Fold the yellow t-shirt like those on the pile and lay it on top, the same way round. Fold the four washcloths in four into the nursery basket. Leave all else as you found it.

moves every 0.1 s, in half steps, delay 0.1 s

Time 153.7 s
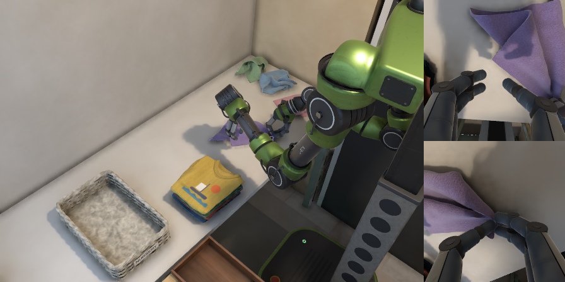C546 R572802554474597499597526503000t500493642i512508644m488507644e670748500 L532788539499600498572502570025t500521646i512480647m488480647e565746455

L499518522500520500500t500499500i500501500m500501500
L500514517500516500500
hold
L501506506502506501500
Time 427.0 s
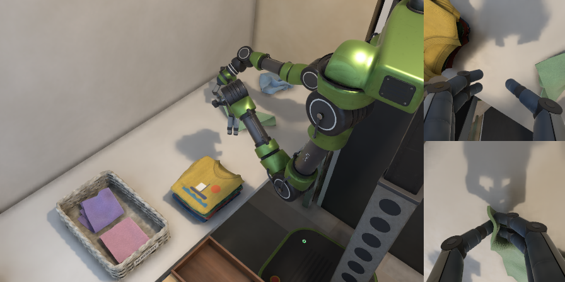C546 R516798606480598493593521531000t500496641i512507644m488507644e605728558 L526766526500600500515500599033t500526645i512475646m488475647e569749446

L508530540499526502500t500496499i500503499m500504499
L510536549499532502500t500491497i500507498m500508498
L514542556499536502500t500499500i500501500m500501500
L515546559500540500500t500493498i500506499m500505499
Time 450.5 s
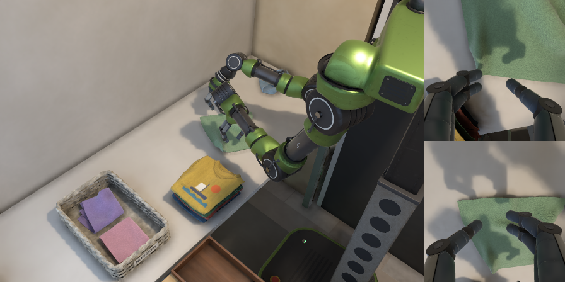C546 R514790583501600500598499519036t500473646i512526647m488526647e605734543 L527791537489599497596511527037t500527646i512473647m488473647e562744461

R548544497501508498500 L545542517505494486500
R546546498501508498500 L542542517505494486500
R538542498501508498500 L535538513504494488500
R528536498 L526534508
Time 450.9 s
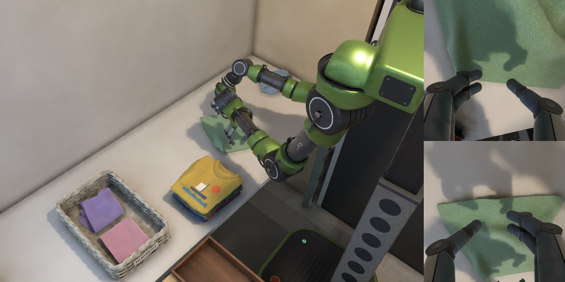C546 R521797583502600500599498515038t500472646i512527647m488527647e610738540 L534797540496600499595504530037t500528646i512473647m488473647e563744461

R517530500500504500500 L517528504
R510524500 L509524501
R506520499 L504520501501500498500
R501518498 L503518500
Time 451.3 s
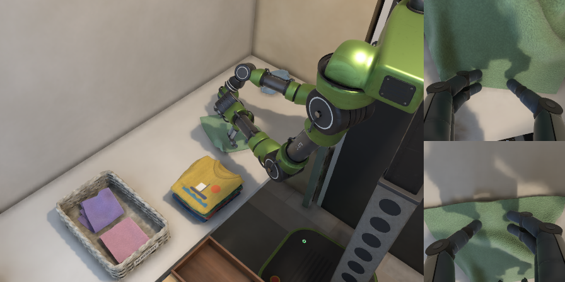C546 R523802583502600500599498513038t500472646i512527647m488527647e613740539 L536802541499600499595501532037t500528646i512473647m488473647e563744461

R501516498 L500516500
R501514498 L501514498
R501510498 L501510498
L501506498
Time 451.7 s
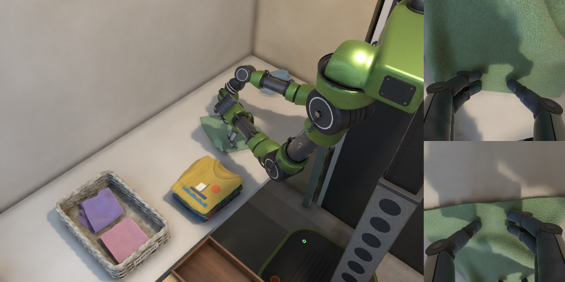C546 R523804583502600500599498513038t500472646i512527647m488527647e613740539 L536804541500600500595500532037t500528646i512473647m488473647e563744461

L501506498
R501504498
Lt500501499
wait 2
Lm500499499
Rt500501500i500499500m500499500 Lt500499501i500501500m500501500
Rt500504499i500496499m500496499 Lt500496500i500504499m500504499
Rt500508498i500494498m500494498 Lt500491498i500508498m500508499
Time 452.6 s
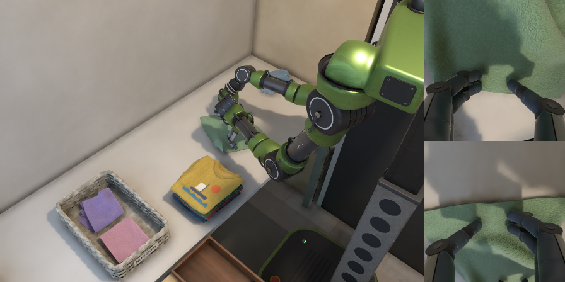C546 R523804583502600500599498513037t500472646i512527647m488527647e613740539 L536804541499600500595501532037t500528645i512474647m488474646e563744461

Rt500508498i500493499m500494499 Lt500486496i500512497m500512497
Rt500507498i500494499m500494499
Rt500506498i500494499m500495499 Lt500494499i500506499m500506499
Rt500505499m500495499
